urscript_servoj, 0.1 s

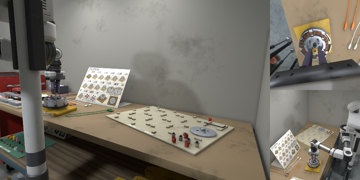R joints -104 91 89 125 88 91 66, 537 262 123, -1 0 -100, 100 6 -1, 19. Torso joints 676. Base. Camera -174 -592 299, 90 42 -14, 43 -90 4
servoj([-1.8086, 1.5880, 1.5510, 2.1751, 1.5413, 1.5821, 1.1458])
rq_move(212)
set_torso([0.676])
set_base([0.000, 0.000, 0.0000])

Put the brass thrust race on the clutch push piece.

servoj([-1.8136, 1.5834, 1.5568, 2.1784, 1.5503, 1.5758, 1.1431])
rq_move(223)
